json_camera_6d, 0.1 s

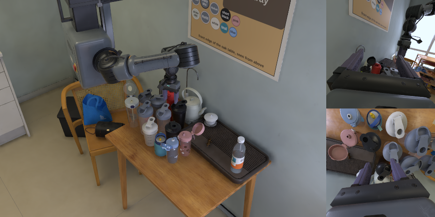R 42 -51 1868, 2 78 62, -89 -27 37, 56. L -135 -255 2031, 92 7 -40, -36 59 -73, 94. Base. Camera 1410, -2 -78 -62
{"right": {"position": [0.042, -0.051, 1.868], "rotation": [-0.458, 0.558, -0.692, -0.889, -0.271, 0.370], "gripper": 0.056}, "left": {"position": [-0.135, -0.255, 2.031], "rotation": [-0.184, -0.806, -0.562, -0.357, 0.588, -0.726], "gripper": 0.094}, "base": [0.000, 0.000, 0.000]}

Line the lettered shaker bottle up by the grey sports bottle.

{"right": {"position": [0.053, -0.053, 1.849], "rotation": [-0.458, 0.555, -0.694, -0.889, -0.270, 0.371], "gripper": 0.056}, "left": {"position": [-0.136, -0.255, 2.031], "rotation": [-0.184, -0.806, -0.563, -0.356, 0.588, -0.726], "gripper": 0.094}, "base": [0.000, 0.000, 0.000]}
